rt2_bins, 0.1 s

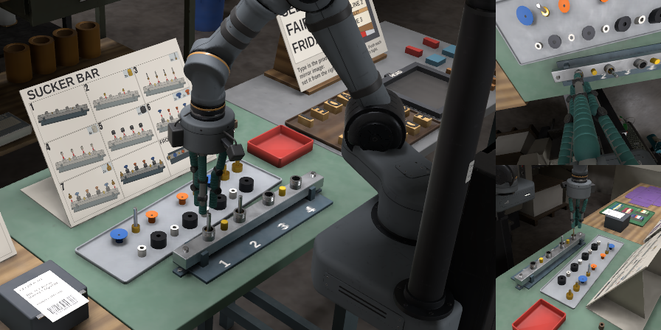R 450 114 128, 0 0 -100, 55 -84 0, 18. Camera -469 1064 1046, 55 -64 -53, -74 -67 5

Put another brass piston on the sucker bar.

0 144 133 130 128 128 128 205
